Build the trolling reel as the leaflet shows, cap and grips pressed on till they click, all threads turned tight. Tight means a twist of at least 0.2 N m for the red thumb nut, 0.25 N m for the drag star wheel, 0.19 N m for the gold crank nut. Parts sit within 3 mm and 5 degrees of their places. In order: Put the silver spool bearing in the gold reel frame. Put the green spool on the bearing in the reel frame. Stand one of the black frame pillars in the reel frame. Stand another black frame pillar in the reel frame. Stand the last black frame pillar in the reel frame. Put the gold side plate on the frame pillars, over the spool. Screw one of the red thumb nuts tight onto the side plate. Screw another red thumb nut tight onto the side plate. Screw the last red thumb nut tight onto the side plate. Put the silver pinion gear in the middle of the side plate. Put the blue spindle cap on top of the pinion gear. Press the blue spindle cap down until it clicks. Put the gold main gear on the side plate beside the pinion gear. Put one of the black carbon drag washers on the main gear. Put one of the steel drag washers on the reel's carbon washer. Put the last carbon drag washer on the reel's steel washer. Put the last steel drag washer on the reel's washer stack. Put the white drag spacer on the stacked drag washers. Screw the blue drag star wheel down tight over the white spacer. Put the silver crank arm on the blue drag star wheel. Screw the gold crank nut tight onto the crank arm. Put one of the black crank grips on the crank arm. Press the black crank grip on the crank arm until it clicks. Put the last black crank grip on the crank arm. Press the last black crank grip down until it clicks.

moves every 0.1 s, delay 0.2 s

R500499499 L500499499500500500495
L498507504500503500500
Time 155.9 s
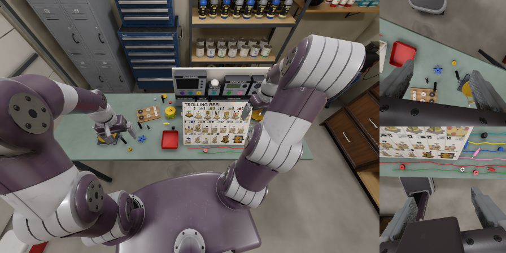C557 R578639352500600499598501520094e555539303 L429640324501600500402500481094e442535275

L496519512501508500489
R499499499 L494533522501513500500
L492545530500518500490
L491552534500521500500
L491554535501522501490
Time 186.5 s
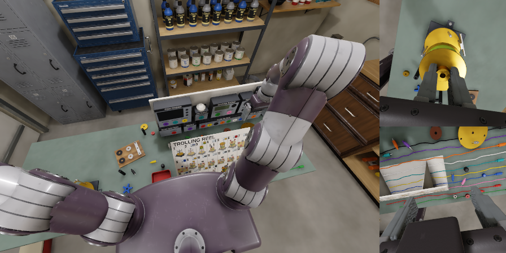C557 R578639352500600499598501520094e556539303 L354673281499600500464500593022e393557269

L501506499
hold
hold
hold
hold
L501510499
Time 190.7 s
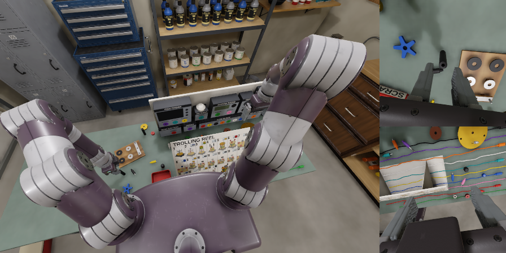C557 R578639352500600499598501520094e555538303 L402700308500600500460500591033e408573301

Re500499500 L501505499e501506498
Re500499500 L500516498e501517498
Re500500501 L500522499e500523499
Re499500501 L500521499e500521499
L500514500e500514500
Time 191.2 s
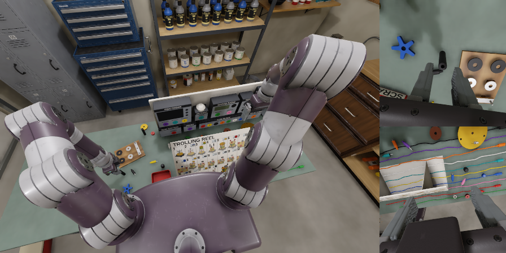C557 R578639352500600499598501520094e555538303 L402703308500600500460500591033e408576301

Le500506499
L500500499
hold
hold
L500499499500500500467
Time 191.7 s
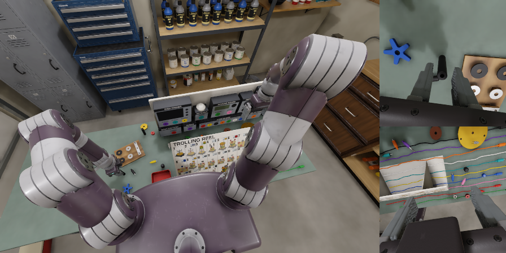C557 R578639352500600499598501520094e555538302 L402709308500600500460500591033e408582301

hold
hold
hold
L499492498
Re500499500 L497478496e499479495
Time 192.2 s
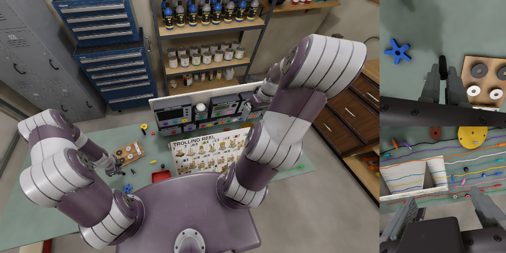C557 R578639352500600499598501520094e555538302 L402709308500600500460500591015e408582301

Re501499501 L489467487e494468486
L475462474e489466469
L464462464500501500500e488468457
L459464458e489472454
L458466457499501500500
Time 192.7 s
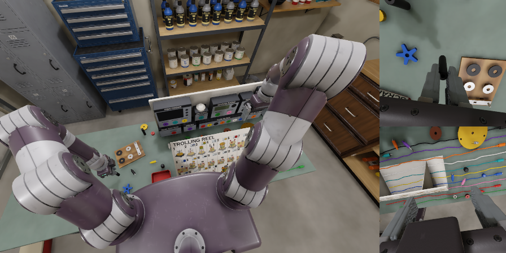C557 R578639351499600499598501520094e555538302 L396697303500600500460499592015e405571294

L458466457498502500500
L458467458
L458468457
L462476461499501501500
L469488468
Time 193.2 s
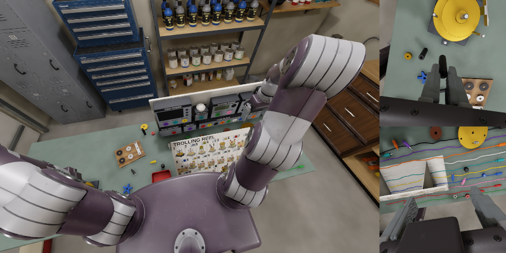C557 R578639352499600499598501520094e555539303 L374679282500600501462499593015e401558271

L480497479499501500500
L490500490
hold
hold
hold
